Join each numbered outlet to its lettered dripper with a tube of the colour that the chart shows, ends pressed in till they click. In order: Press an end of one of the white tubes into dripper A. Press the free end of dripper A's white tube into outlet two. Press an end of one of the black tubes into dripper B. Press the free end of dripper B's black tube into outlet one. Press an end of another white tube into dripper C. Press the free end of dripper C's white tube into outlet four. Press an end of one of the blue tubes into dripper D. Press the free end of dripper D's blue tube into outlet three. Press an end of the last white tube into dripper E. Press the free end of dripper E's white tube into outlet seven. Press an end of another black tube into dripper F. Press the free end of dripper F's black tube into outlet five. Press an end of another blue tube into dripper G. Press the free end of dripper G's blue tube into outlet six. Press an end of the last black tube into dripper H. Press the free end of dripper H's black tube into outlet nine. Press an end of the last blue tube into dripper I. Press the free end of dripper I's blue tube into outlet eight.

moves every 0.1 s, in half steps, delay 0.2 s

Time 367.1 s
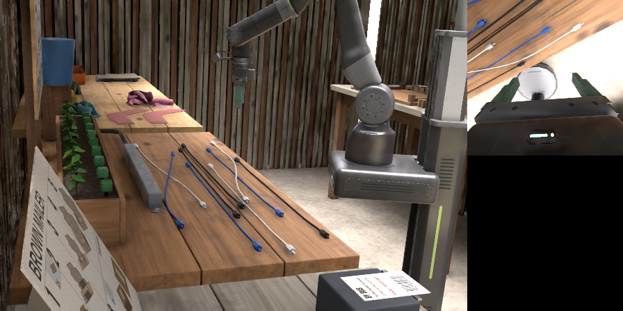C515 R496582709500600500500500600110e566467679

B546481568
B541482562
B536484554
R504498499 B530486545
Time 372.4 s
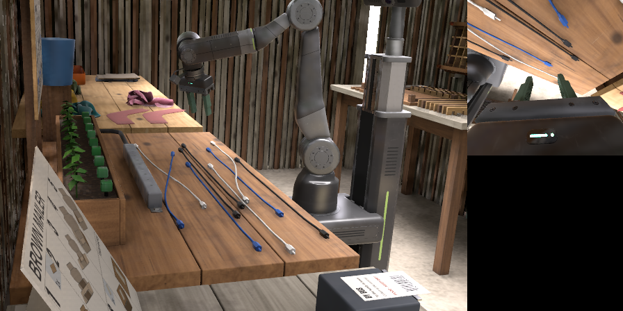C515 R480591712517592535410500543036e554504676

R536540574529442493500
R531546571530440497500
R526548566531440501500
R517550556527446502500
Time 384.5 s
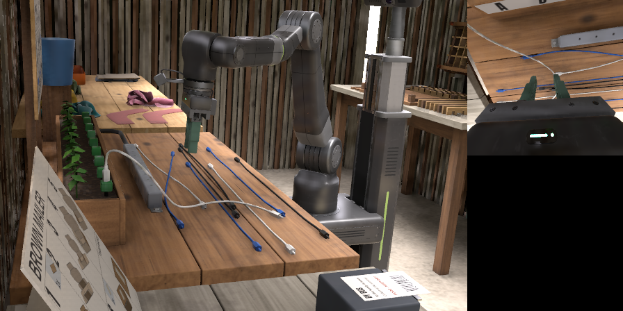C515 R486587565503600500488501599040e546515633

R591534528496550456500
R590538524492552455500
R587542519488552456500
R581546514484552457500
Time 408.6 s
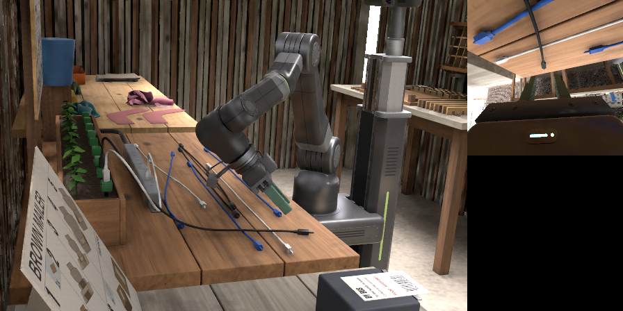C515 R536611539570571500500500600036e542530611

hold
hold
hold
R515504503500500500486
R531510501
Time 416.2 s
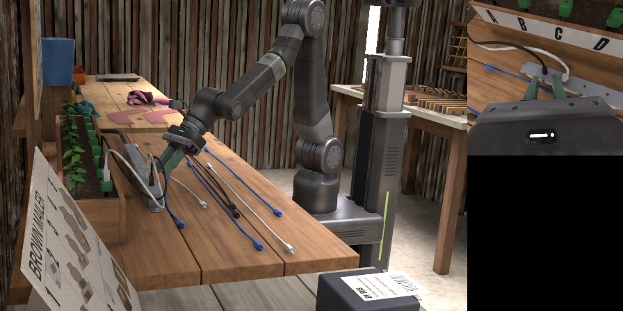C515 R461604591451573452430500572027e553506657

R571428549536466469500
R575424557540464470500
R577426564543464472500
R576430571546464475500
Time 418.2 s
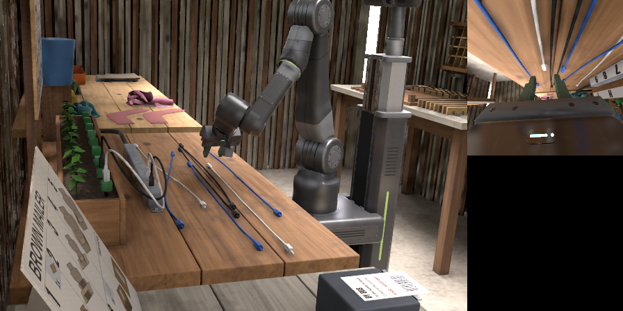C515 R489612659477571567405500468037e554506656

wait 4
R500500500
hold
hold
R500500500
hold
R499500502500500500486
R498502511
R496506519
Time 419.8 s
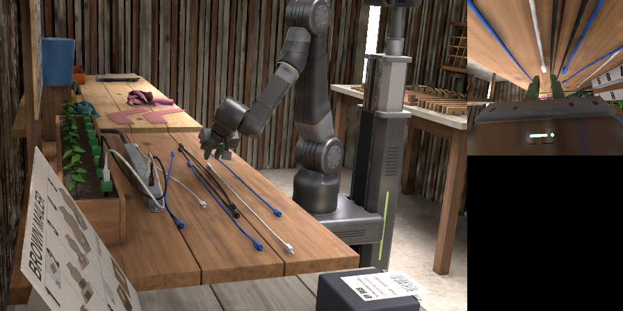C515 R487616664477571567405500468023e552506656

R497524515
R498520509
R499512504
R500506502
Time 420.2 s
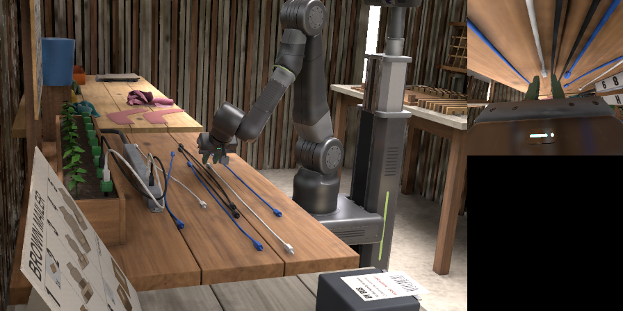C515 R486620667477571566405500468023e548507655

hold
hold
R500500500500500500478
hold
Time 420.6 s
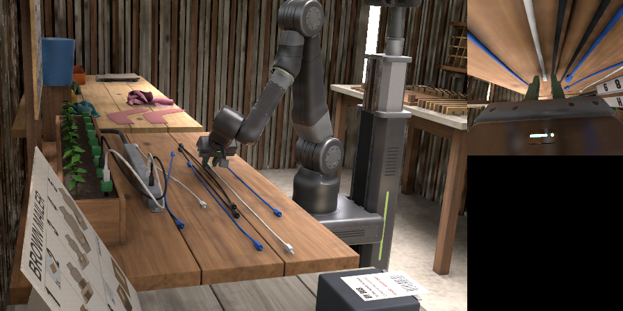C515 R486622667477571566405500468023e548507655

hold
hold
hold
hold
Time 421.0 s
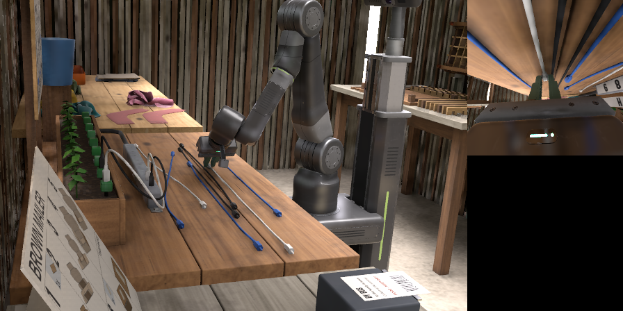C515 R486622667477571566405500468012e548507654

hold
hold
hold
hold
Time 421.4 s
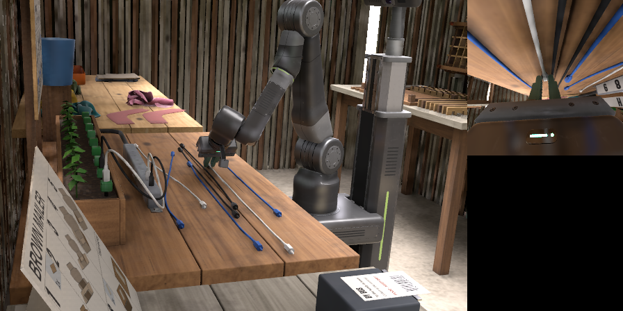C515 R486622667477571566405500468012e548507654

hold
hold
hold
hold
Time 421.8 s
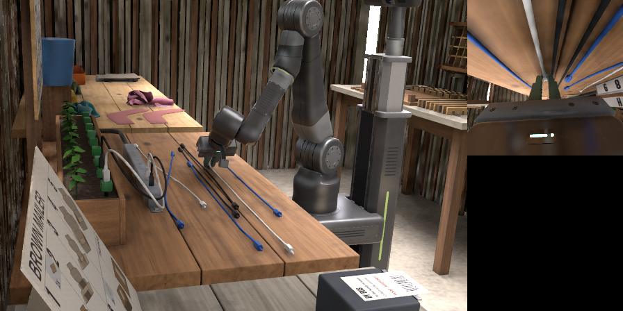C515 R486622667477571566405500468012e548507654

hold
hold
hold
hold
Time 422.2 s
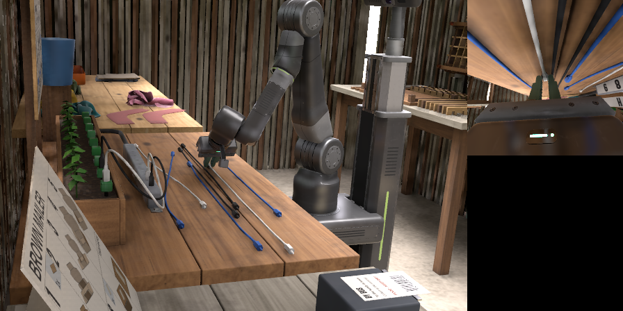C515 R486622667477571566405500468012e548507654

hold
hold
R502478500498502500500
R501454496493504497500
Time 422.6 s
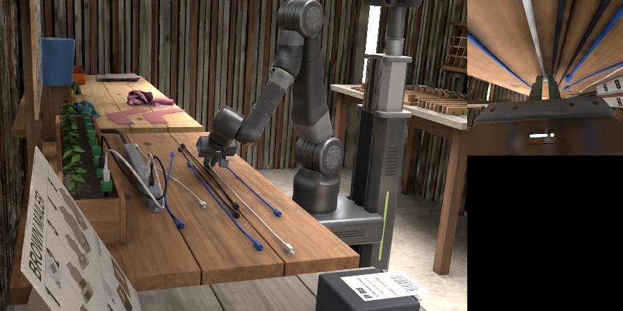C515 R486622667477571566405500468012e548507654

R500432490485508495500
R498420482476514493500
R493408469467518491500
R486402456463520490500
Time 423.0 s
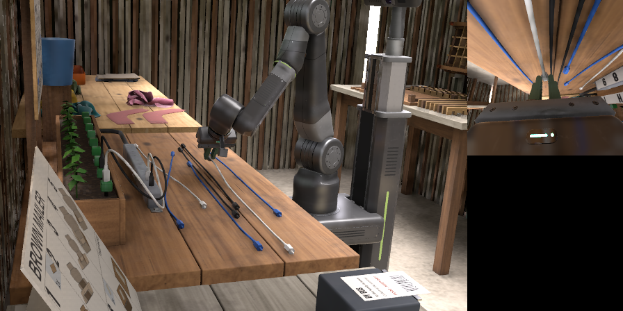C515 R486611665482577561404499472012e557504663

R479402443463520492500
R472408435464520494500
R465416428462520495500
R459420421460520497500
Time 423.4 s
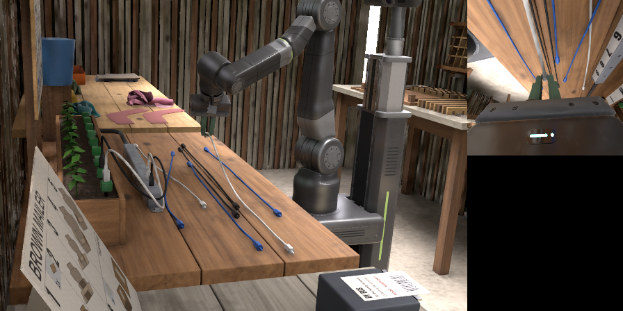C515 R482588653495593537401499488012e562503669

R453428414461520499500
R447434412461520499500
R439444407459518501500
R437450404460520503500
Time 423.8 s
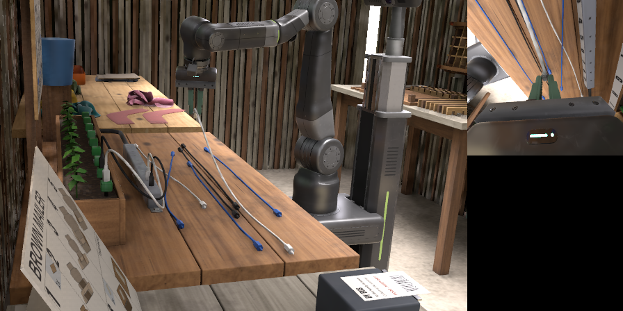C515 R473574638500599513400500501012e556504665

R434460402460520505500
R430470403460520505500
R424480403459520508500
R420490402459520510500
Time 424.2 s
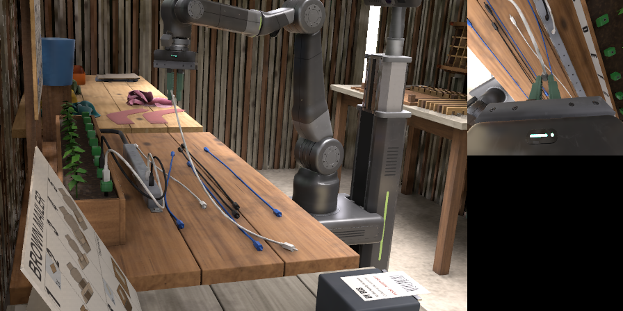C515 R459564617498599484401500515012e546507659

R420504402460520511500
R421518406460522513500
R422534411462522513500
R428548418462520515500
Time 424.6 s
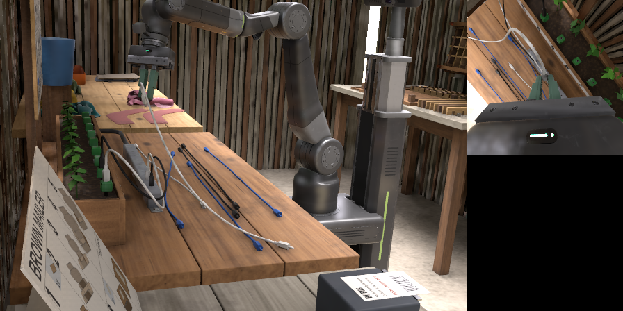C515 R440563593486588455405500531012e536511654

R437562432465520516500
R451568450469518515500
R468568466480512511500
R483562479
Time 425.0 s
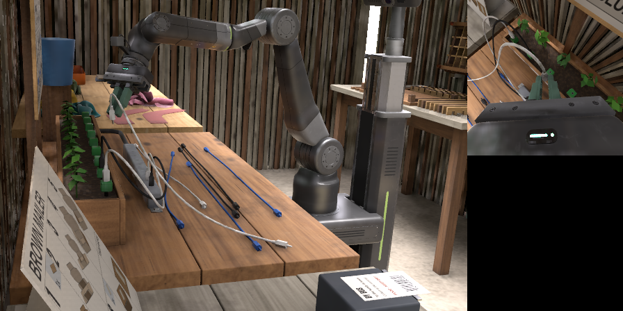C515 R426575578470572438410500543012e529515649

R493548489
R499530496
R500514500
hold
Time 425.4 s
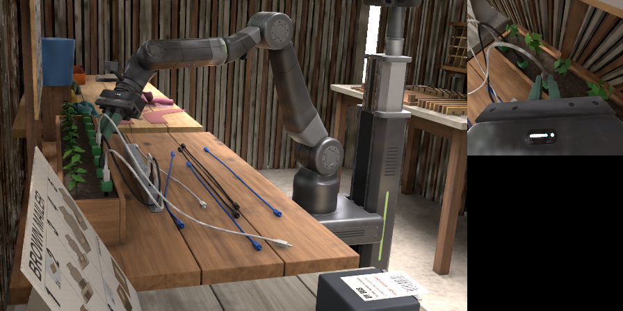C515 R423585575467570436411500545012e526517647

hold
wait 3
R502496501
hold
hold
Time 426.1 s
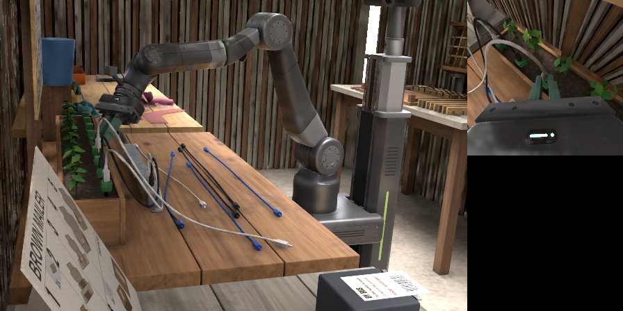C515 R423586575467570436411500546012e525518647

hold
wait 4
R503506503
R501514506500500498500
R501518504
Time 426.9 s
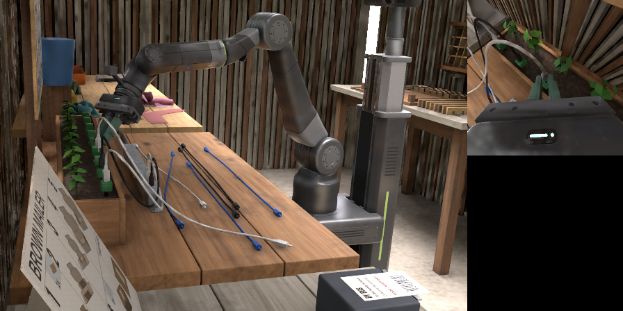C515 R424587575467570436411500545012e525517647

R500518502
R502518501
R502520501
R502524501502500500500
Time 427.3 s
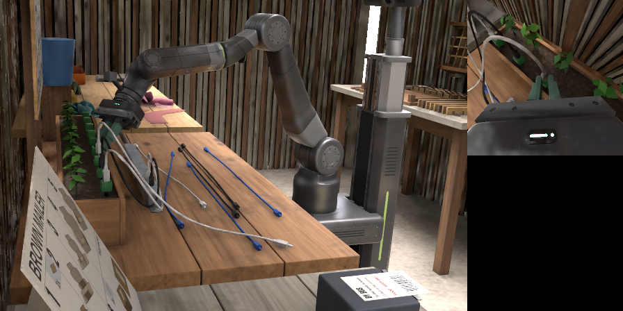C515 R423590575467569436411501546012e524518646

R502526501
R502522501
hold
hold
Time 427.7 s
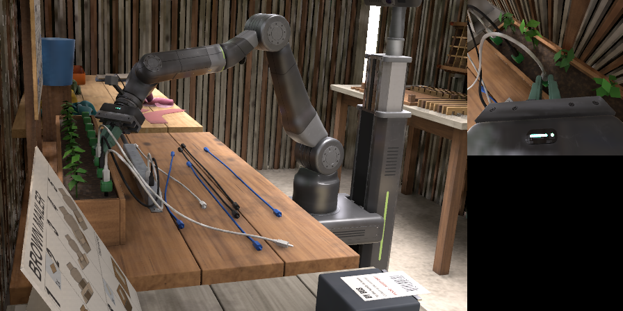C515 R423592575467569435411500546012e524518646

hold
hold
hold
hold
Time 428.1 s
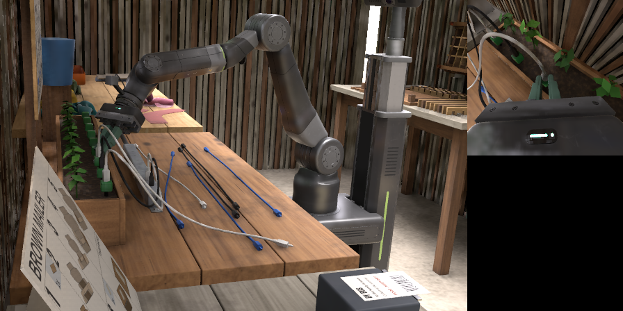C515 R423592575467569435411500546012e524518646

hold
hold
hold
R502514500503500497514
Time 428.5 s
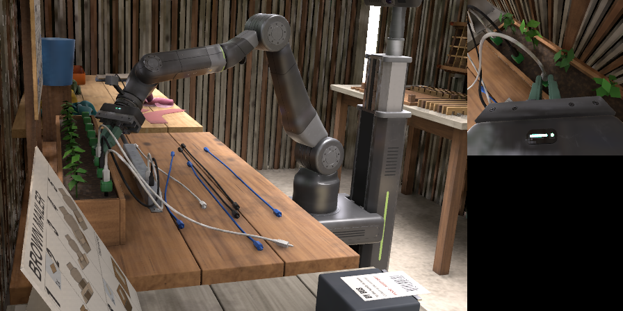C515 R423592575467569435411500546012e524518646

R502510500503500497509
R502506501
R502504501503500497514
hold
hold
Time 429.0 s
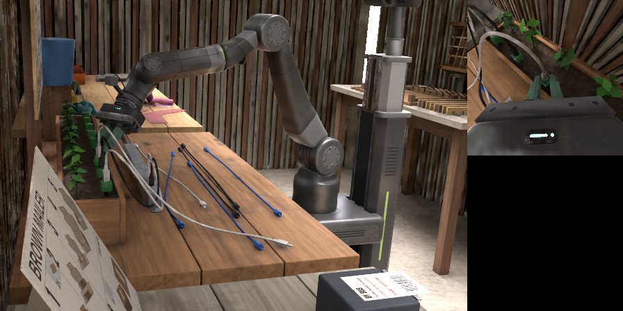C515 R423593575468570436411501546021e524519646

hold
hold
hold
R503496503
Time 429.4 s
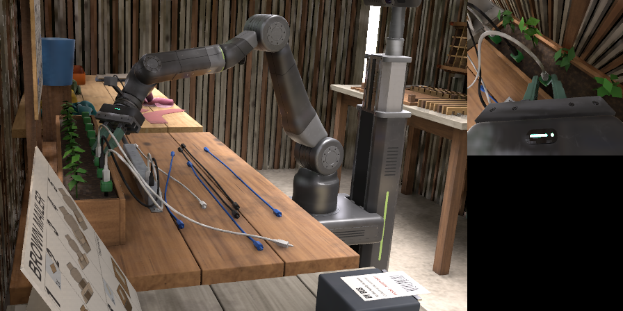C515 R424592575468570436411500546026e524519646

R508484515
R515468529
R528452543503504497504
R540446548509510494506
R561442550516518490500
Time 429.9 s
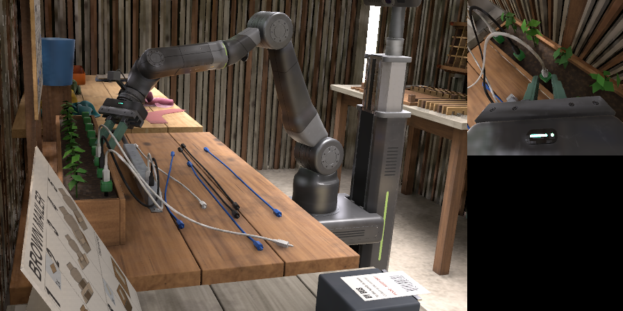C515 R427587581468571437412501547026e529515650

R578444545525526484510
R594448536528530481500
R600456524526532480500
R608464514526532478500
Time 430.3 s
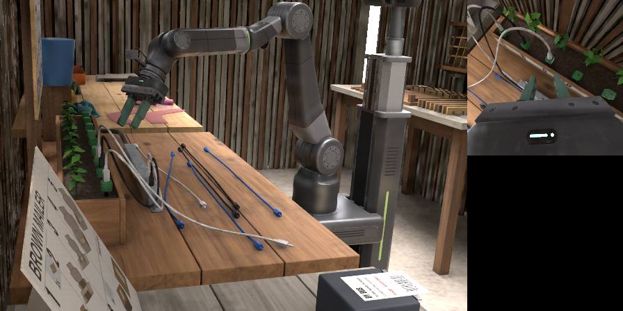C515 R442575590466583455421501561036e544508656

R612470507525532476500
R616476496523532474500
R616484485522532472500
R615490475520532471500
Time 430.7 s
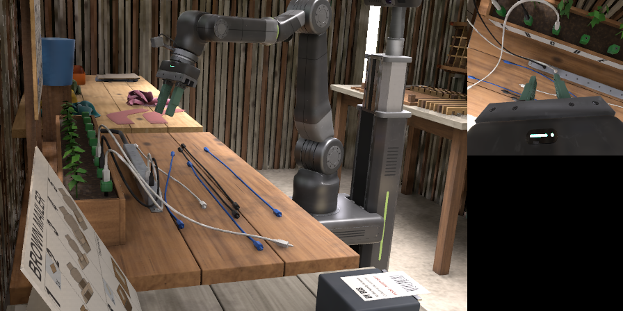C515 R465568591473594478438501578036e556505658

R616498467517532469500
R611506458515532468500
R607512448515530468500
R601520440513530466500
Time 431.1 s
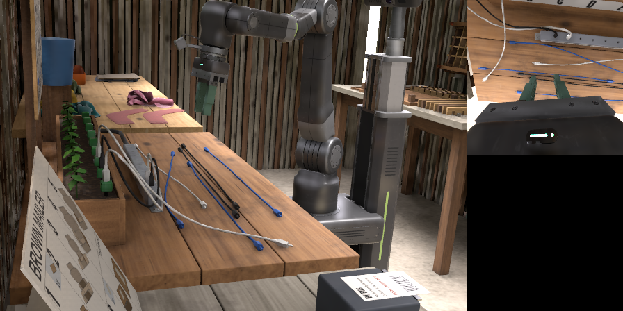C515 R489568585491599495458501591036e558505655

R595528433510532465500
R587536424508532465500
R578542418506530466500
R568550414502532465500
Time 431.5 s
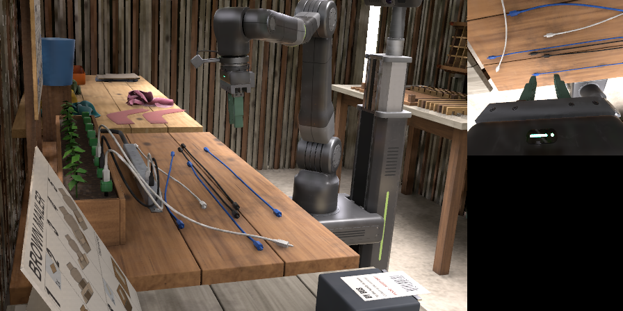C515 R511574568517599503483500599036e556509644

R560556412500532463500
R547560411500532463500
R536564409498532466500
R527570412494532466500
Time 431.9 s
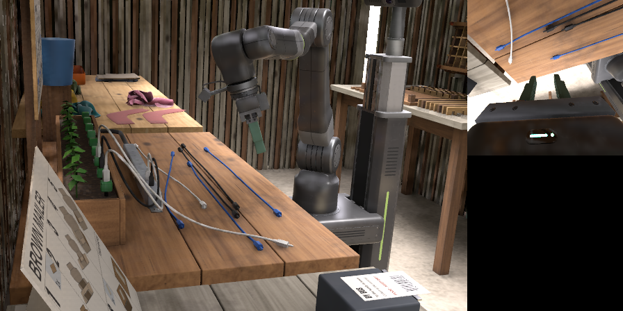C515 R522584552539592498504500600036e551515629

R519574415492532465500
R509574422490530467500
R502572430491528471500
R498562445490524476500
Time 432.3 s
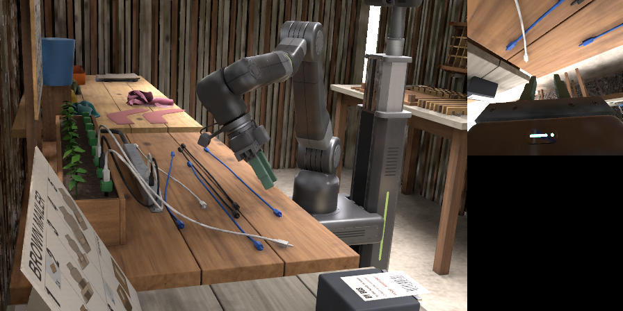C515 R526600534558580484526500597036e543524617

R495552462492520481500
R495538479493512489500
R495526489
R497512497
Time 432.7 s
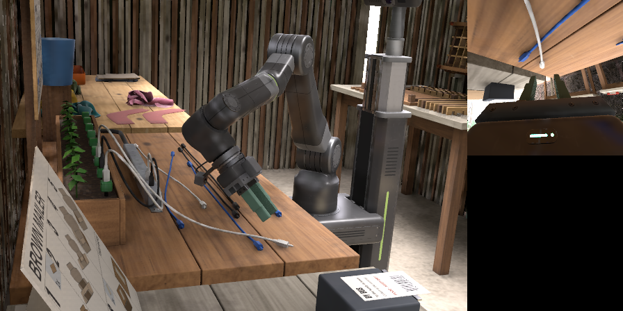C515 R525612525565571472539500592036e538531611

hold
hold
R514502497500502502486
R527510492503504503500
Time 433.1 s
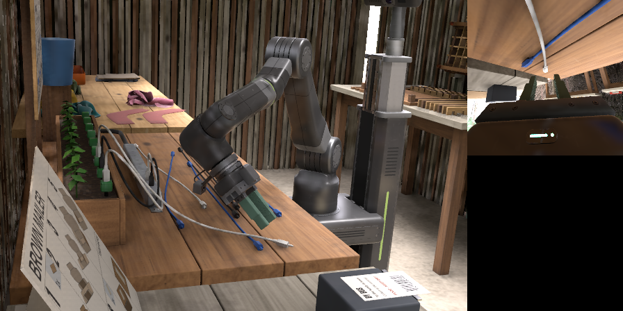C515 R524613525565571472539501592036e537532610

R534520488503506505500
R534530488503506505500
R525530492501504504500
R516528496500502502500
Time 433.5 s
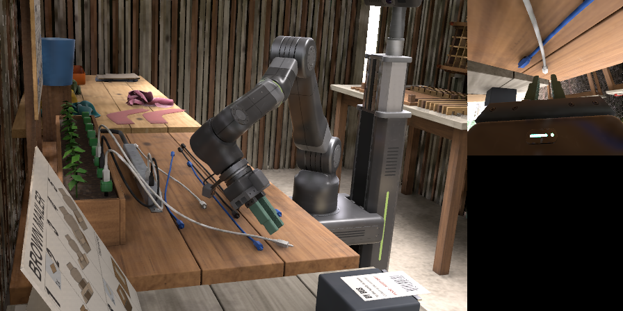C515 R531617522562573471543500590022e541531609

R506518501
R502510501
hold
R500500502
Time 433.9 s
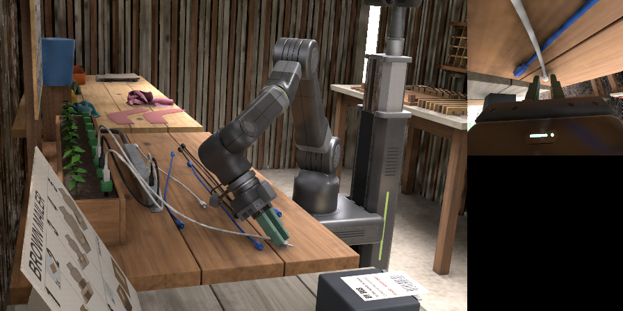C515 R532622521561574471543500590022e541532608

R501498504500500500478
hold
hold
R502498501
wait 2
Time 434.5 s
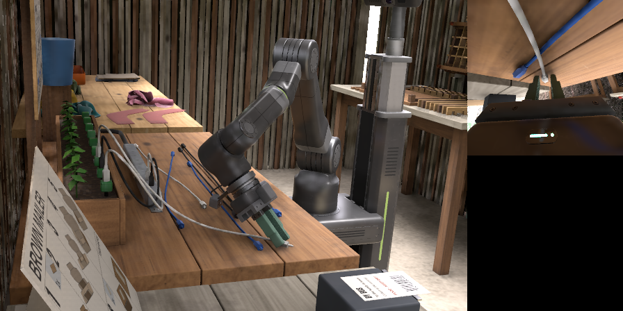C515 R532622521561574471543500590015e541533608

hold
hold
hold
hold
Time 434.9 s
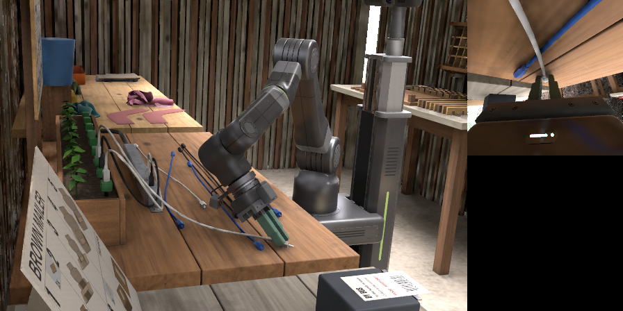C515 R533622521561574471543500590013e541533608

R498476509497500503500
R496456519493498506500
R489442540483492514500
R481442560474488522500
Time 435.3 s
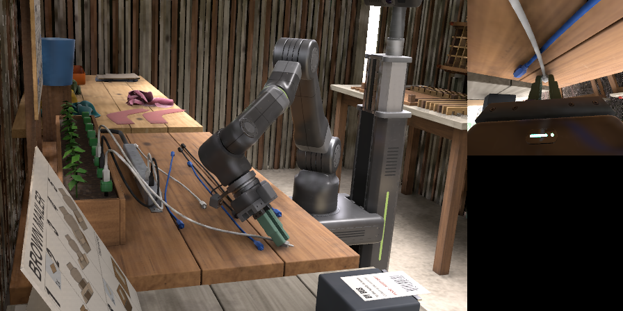C515 R532619522560574470543502590013e542529611

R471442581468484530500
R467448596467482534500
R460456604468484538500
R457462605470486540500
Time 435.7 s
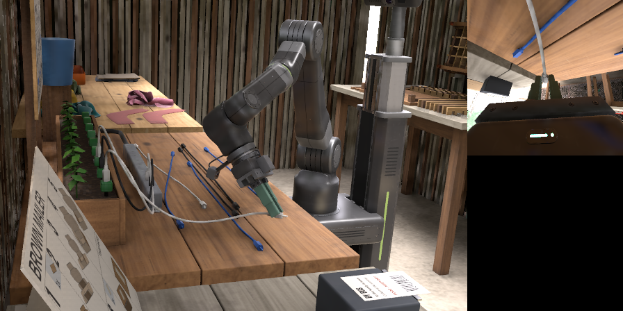C515 R526606539548577458530531590015e548516630

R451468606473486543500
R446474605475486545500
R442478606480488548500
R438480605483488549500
